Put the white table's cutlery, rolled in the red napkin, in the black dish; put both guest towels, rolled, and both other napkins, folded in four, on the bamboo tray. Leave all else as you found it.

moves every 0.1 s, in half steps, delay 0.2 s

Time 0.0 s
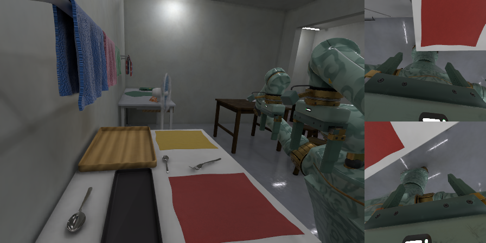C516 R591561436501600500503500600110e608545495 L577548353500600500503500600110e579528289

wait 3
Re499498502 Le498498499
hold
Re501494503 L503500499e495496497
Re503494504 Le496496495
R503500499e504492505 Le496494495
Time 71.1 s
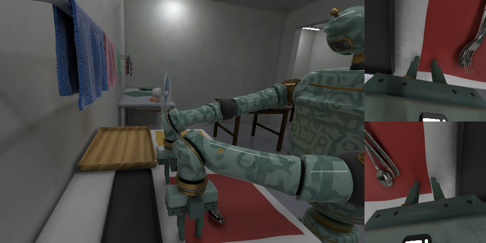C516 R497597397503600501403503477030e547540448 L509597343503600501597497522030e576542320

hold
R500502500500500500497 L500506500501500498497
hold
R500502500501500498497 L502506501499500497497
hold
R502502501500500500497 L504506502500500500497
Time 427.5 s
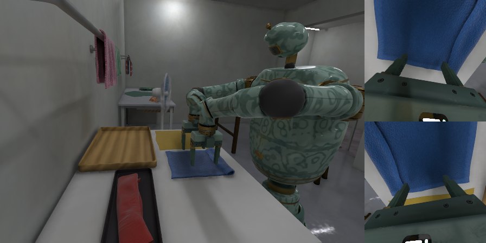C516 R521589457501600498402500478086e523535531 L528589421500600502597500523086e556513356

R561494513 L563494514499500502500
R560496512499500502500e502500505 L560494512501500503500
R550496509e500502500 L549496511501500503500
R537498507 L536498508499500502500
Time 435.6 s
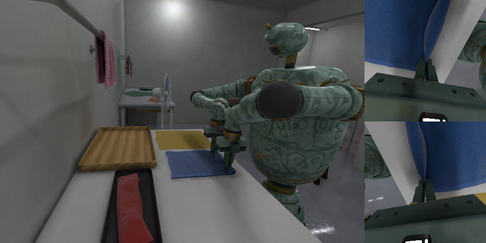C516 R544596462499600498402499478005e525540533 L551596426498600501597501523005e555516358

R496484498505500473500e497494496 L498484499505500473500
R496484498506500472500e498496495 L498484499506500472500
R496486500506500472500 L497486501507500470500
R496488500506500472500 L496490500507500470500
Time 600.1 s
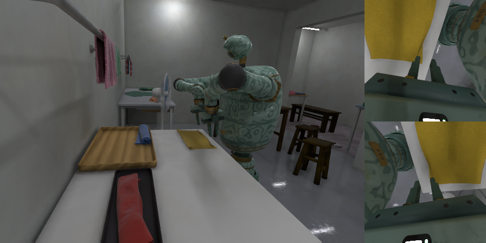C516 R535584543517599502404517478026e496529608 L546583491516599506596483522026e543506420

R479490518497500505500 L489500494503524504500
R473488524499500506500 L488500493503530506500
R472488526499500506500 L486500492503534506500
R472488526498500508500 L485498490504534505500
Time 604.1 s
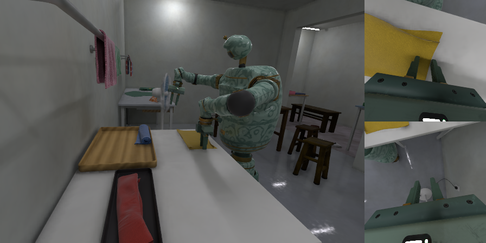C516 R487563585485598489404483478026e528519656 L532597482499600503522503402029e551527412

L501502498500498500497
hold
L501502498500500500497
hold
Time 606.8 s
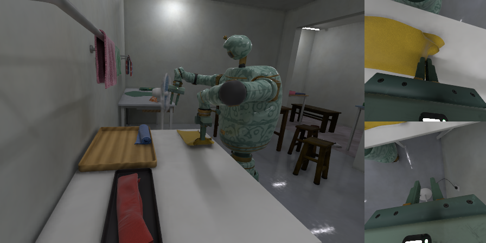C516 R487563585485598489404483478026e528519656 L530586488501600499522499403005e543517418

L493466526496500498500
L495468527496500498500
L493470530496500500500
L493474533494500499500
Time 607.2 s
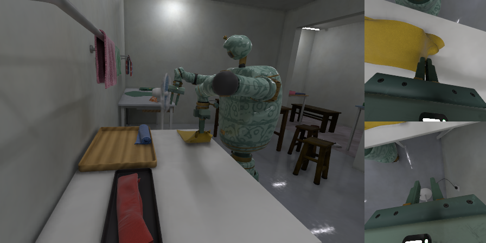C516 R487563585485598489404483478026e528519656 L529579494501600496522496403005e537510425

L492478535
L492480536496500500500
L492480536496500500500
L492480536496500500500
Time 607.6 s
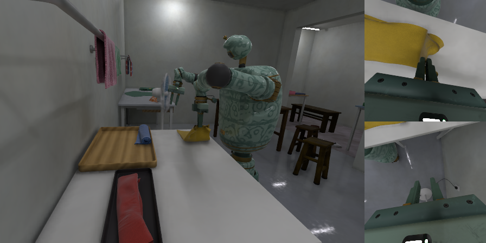C516 R487563585485598489404483478026e528519656 L527574501502600492522492403005e532504435

L492482536496500498500
L492488536496500498500
L491496538496500500500
L492504539496500500500
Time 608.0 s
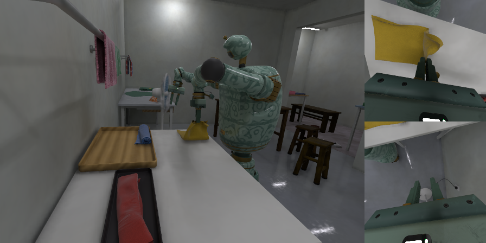C516 R487563585485598489404483478026e528519656 L525570509503599488522488403005e528500445

L492510539496500500500
L491512538496500500500
L491512538
L494510531498500499500
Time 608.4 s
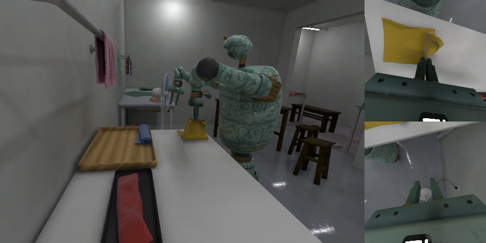C516 R487563585485598489404483478026e528519656 L523572518504599485522484404005e525500456

L496506520
L497502510
L501500503499500502500
hold
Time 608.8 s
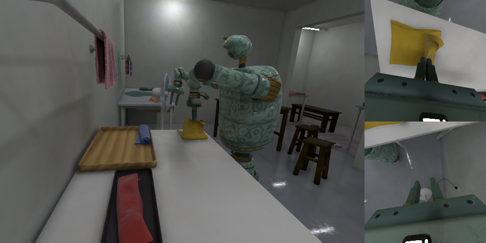C516 R487563585485598489404483478026e528519656 L521574523504599484522483404005e523502462

hold
hold
L499504506
L498510512498500499500
L497518519496500498500
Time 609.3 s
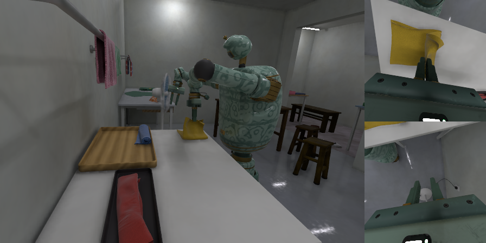C516 R487563585485598489404483478026e528519656 L521574523504598483522483404005e523502463

L496522523496500500500
L496524525496500500500
L495524527496500500500
L493522526496500500500
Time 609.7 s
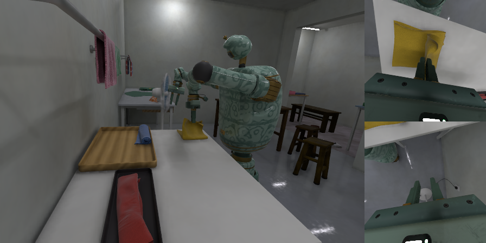C516 R487563585485598489404483478026e528519656 L520578527505598480522480405005e522505470

L495522527
L496522523498500499500
L496522520496500500500
L495522518
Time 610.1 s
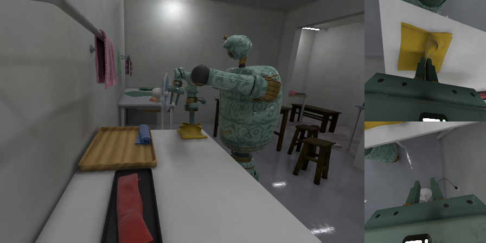C516 R487563585485598489404483478026e528519656 L519583533505597478522477405005e521509477

L497520519498502499500
L498518517498502499500
L497518514
L497518514497500501500
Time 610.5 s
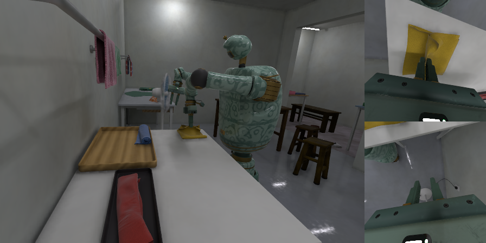C516 R487563585485598489404483478026e528519656 L518588537506597475521474406005e521513483

L496518516
L497514514
L498510508
L501506503
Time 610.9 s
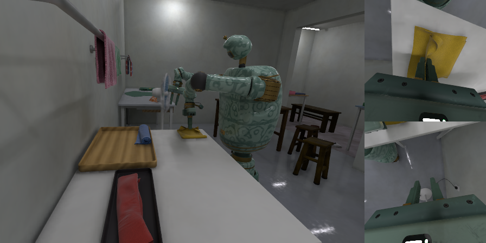C516 R487563585485598489404483478026e528519656 L517592541506596473521473406005e522516487

L502502501
hold
hold
L500500504504500500523
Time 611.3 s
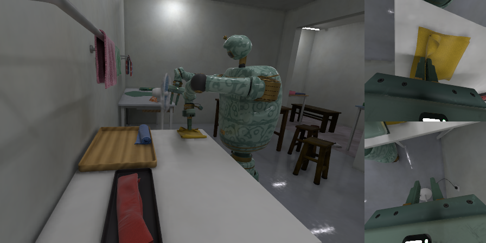C516 R487563585485598489404483478026e528519656 L517593541506596474521473406005e522517488

L498500508510500503500
L495500513514500503500
L495498518519500503500
L495496518519500503500
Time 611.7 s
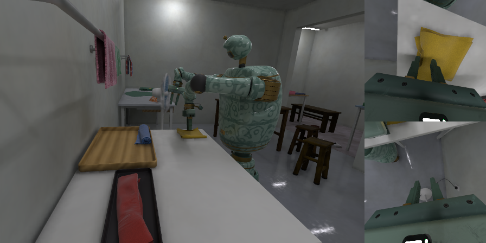C516 R487563585485598489404483478026e528519656 L516594543505598480521479405028e521518486

L495494518516500504500
L496486516516498504500
L499478511514500503500
L498470504511500504500
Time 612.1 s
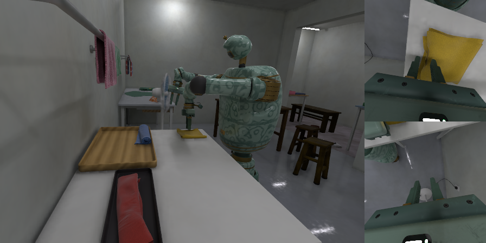C516 R487563585485598489404483478026e528519656 L515592547502600493522492403028e521519481

L501466498508500502500
L504464489506500501500
L507466479506500501500
L509466471506500501500
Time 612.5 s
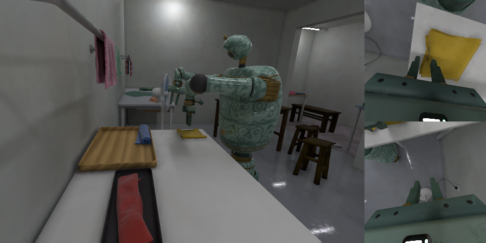C516 R487563585485598489404483478026e528519656 L515585546500600499522499402028e521516476

L510468465
L509472471503500499500
L507480479
L504490489
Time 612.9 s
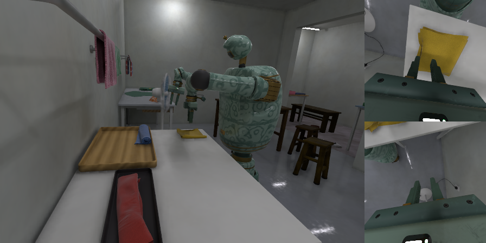C516 R487563585485598489404483478026e528519656 L517578540499600503522503403028e521511467

hold
hold
L503504490500500500510
L506508481
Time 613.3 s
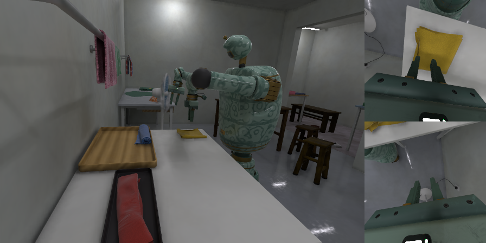C516 R487563585485598489404483478026e528519656 L517577539499600503522503403028e521510465

L508510468502500501500
L509514459
L511516456503500499500
L511516456503500499500
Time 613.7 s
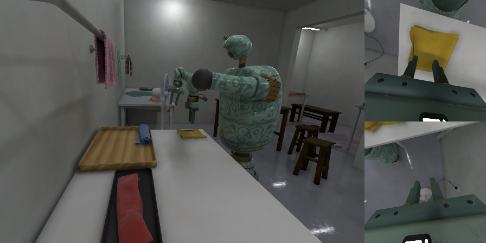C516 R487563585485598489404483478026e528519656 L518579532499600504522504403038e522512458

L510516457502500501500
L510520460502500501500
L508526464
L509530466
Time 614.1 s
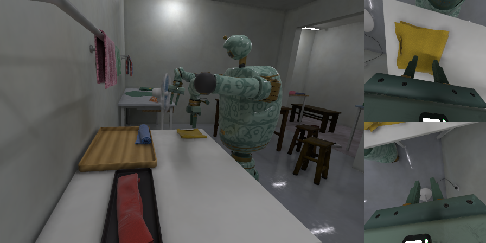C516 R487563585485598489404483478026e528519656 L520583523499600506522507403038e525515448

L508530473
L506532481
L502530488500500500500
L502526492
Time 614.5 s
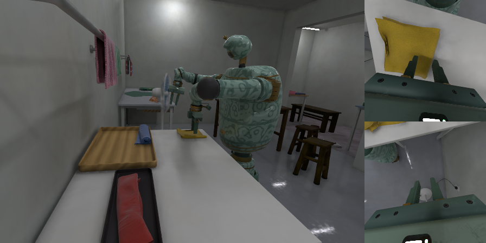C516 R487563585485598489404483478026e528519656 L522590517499600506522507403038e527520443

L502522496
L502518501
L500512500
L500508500
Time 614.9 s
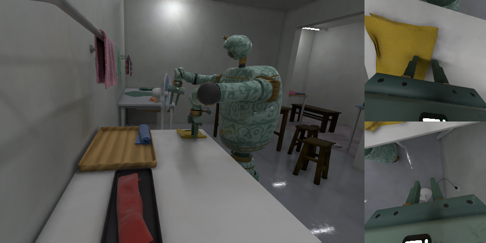C516 R487563585485598489404483478026e528519656 L522596516499600507522507403038e527524442

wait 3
L502500501
hold
L501502498
hold
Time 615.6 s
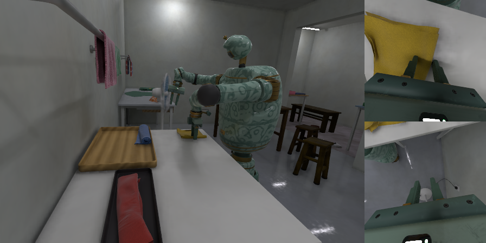C516 R487563585485598489404483478026e528519656 L522597516499600507522507403038e527525442

hold
L500502500
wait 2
L500502500500500500497
hold
L500502500502500501497
hold
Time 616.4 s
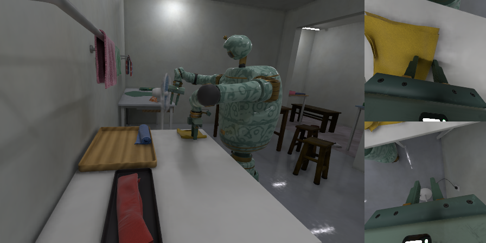C516 R488563585485598489404483478026e528519656 L522597516499600506522506403035e527525442

L502502501500500500497
hold
L502502501500500500497
hold
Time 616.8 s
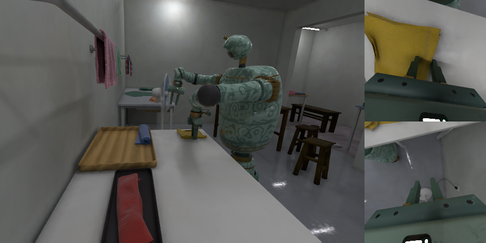C516 R487563585485598489404483478026e528519656 L522597516498600506522506403030e527525442

L500502500501500498497
hold
L500502500500500500497
hold
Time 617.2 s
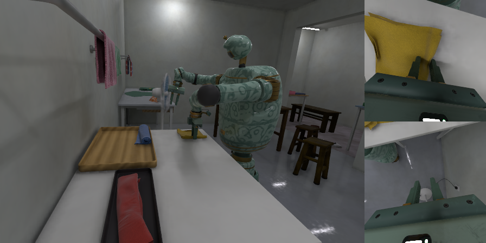C516 R488563585485598489404483478026e528519656 L522597516499600507522507403025e527525442

L500502500500500500497
L501502498
L501502498500500500497
hold
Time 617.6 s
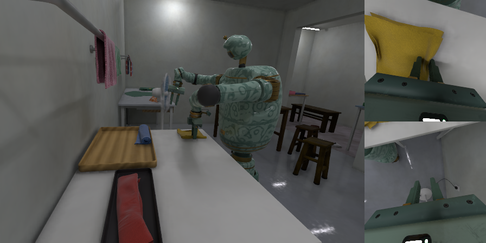C516 R487563585485598489404483478026e528519656 L522597516499600507522507403020e527525442

L502502501500500500497
hold
L500496500498500499497
L501486503
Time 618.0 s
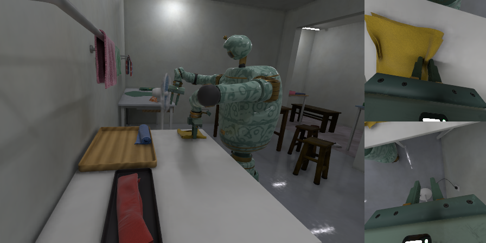C516 R487563585485598489404483478026e528519656 L522597516499600507522507403015e527526442

L498472508496500500497
L497460510496500500500
L495454509496498500500
L493456508496498500500
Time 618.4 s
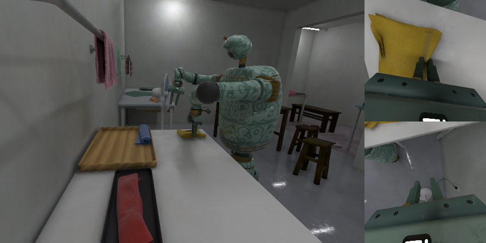C516 R487563585485598489404483478026e528519656 L522592517499600505522505403010e526520444

L492456510496496498500
L494454511496496498500
L492454510497496501500
L492456507497494501500
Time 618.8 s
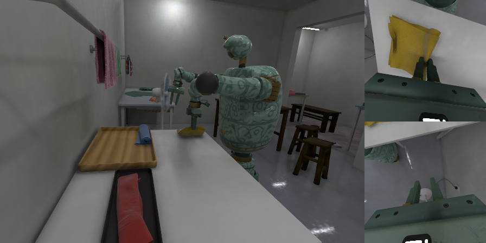C516 R487563585485598489404483478026e528519656 L520582519500600501525501403010e525512448

L491458504497492501500
L489458499498490504500
L487456495500488504500
L487458491499486506500
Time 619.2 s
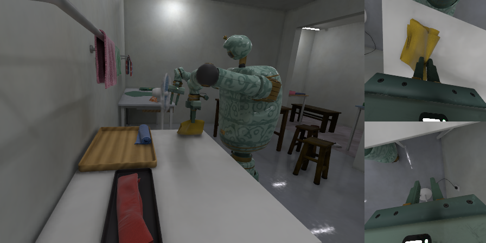C516 R487563585485598489404483478026e528519656 L518572520498600500531500405010e526504449

L485458490499484506500
L485458490499484506500
L487464491499488506500
L490472492500490504500
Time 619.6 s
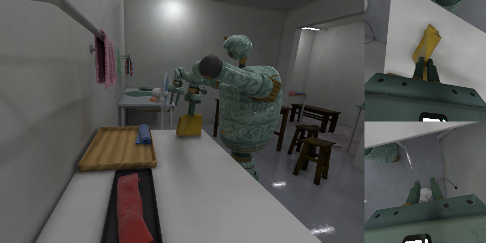C516 R487563585485598489404483478026e528519656 L515563518494600499541501409010e528496448

L496484495
L498494499499498502497
hold
L502500501500500500497
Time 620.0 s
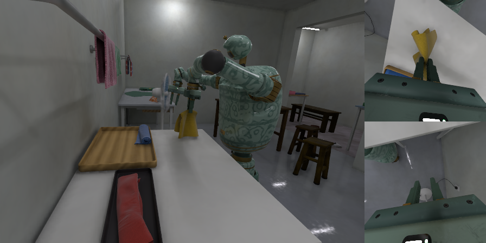C516 R487563585485598489404483478026e528519656 L513559517492600498545502411004e530493447

hold
hold
L500500500500500500508
hold
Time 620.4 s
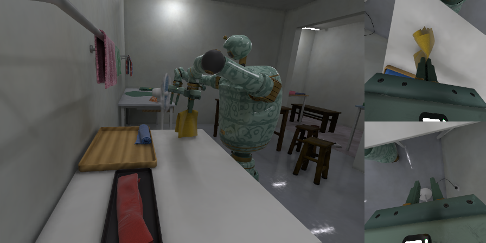C516 R487563585485598489404483478026e528519656 L513560517492600498545502411003e529493448

hold
hold
hold
hold
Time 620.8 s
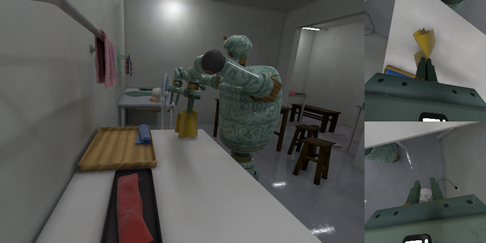C516 R487563585485598489404483478026e528519656 L513560517492600498546502411003e529493448

hold
hold
hold
hold
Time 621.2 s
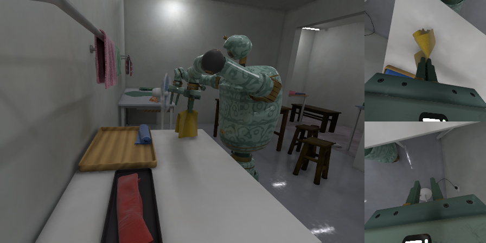C516 R487563585485598489404483478026e528519656 L513560517492600498545502411003e529493448

hold
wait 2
L492498489501496503500
L481494476502488505500
L470492463501480507500
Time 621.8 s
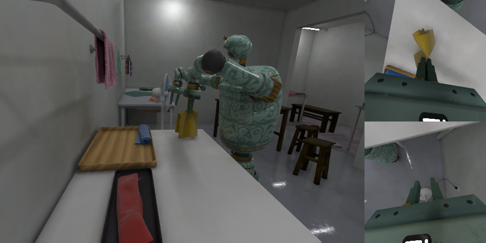C516 R487563586485598489404483478026e528519656 L512560516491600498546503411003e530493447

L461490454501474510500
L457490449501474510500
L457490449501474510500
L457490449502472513500
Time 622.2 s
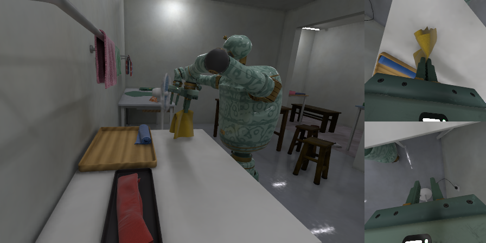C516 R487563585485598489404483478026e528519656 L505558507485599498561507421003e533492440

L456490451502472513500
L456490451503472511500
L457490449503474511500
L454492450502476513500
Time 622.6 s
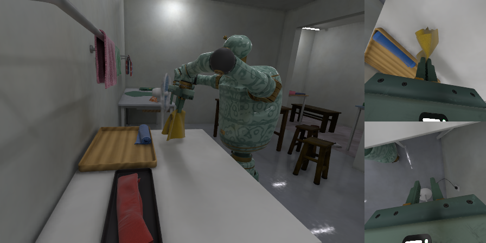C516 R487563585485598489404483478026e528519656 L495556496478597496575514435003e537492433

L453494452504476514500
L452496454506476515500
L451498453506478515500
L452498454506480515500
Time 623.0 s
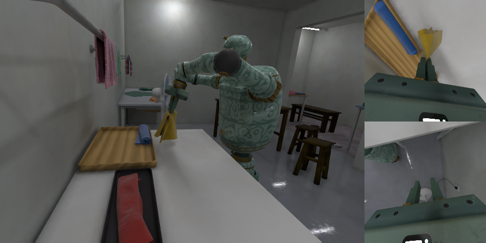C516 R487563585485598489404483478026e528519656 L484554485470595495584524451003e540494428

L452498454507478517500
L451498455507478517500
L451498453506478515500
L451496453506478515500
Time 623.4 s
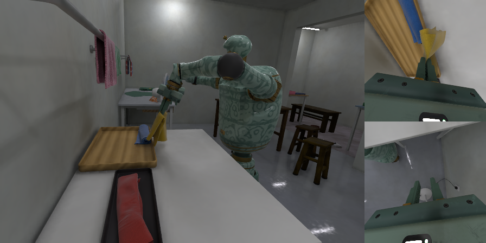C516 R487563585485598489404483478026e528519656 L474554475460591494587536466003e542498423

L452498454507478517500
L452498454507478517500
L452496454506480515500
L450498454506482515500
